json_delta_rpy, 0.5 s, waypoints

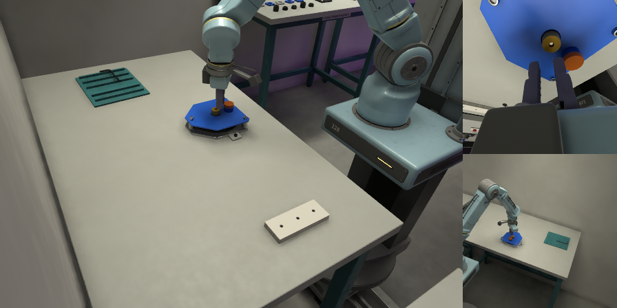R 512 -177 79, -2 1 -100, -65 -76 0, 17. Base. Camera 924 502 543, -44 -65 -62, -85 52 6

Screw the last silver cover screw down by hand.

{"arm": {"position": {"x": 16.3, "y": -6.5, "z": -1.4}, "rotation": {"roll": 0.1, "pitch": -0.4, "yaw": 47.6}}, "base": {"forward": 0.0, "left": 0.1, "turn_left": 0.0}}
